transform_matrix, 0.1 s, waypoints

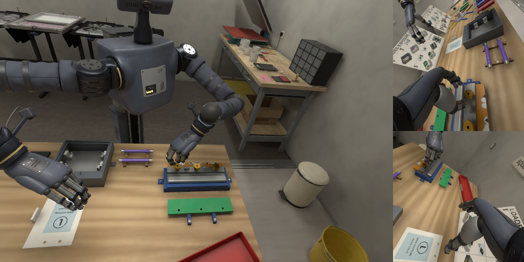R 329 -461 197, 0 0 -100, 80 60 0, 96, tips 15 -12 123, 21 106 124, 4 106 125, -13 107 122, -28 104 102. L 385 -96 110, 0 0 -100, 25 97 0, 36, tips 15 -21 124, 24 -72 126, 7 -72 125, -10 -40 66, -21 -39 60. Base. Camera 733 -495 670, -46 64 -61, 74 66 13
right matrix: -0.601 0.799 0.003 0.329 0.799 0.601 -0.003 -0.461 -0.004 0.001 -1.000 0.197; gripper: 0.096; thumb: 0.015 -0.012 0.123; index: 0.021 0.106 0.124; middle: 0.004 0.106 0.125; ring: -0.013 0.107 0.122; little: -0.028 0.104 0.102
left matrix: -0.969 0.245 -0.001 0.385 0.245 0.969 0.002 -0.096 0.002 0.002 -1.000 0.110; gripper: 0.036; thumb: 0.015 -0.021 0.124; index: 0.024 -0.072 0.126; middle: 0.007 -0.072 0.125; ring: -0.010 -0.040 0.066; little: -0.021 -0.039 0.060
base: 0.000 0.000 0.000

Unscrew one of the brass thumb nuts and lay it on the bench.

right matrix: -0.591 0.807 0.003 0.329 0.807 0.591 -0.004 -0.461 -0.005 0.001 -1.000 0.197
left matrix: -0.931 0.365 -0.002 0.380 0.365 0.931 0.003 -0.095 0.004 0.002 -1.000 0.085; ring: -0.010 -0.040 0.067; little: -0.021 -0.038 0.060
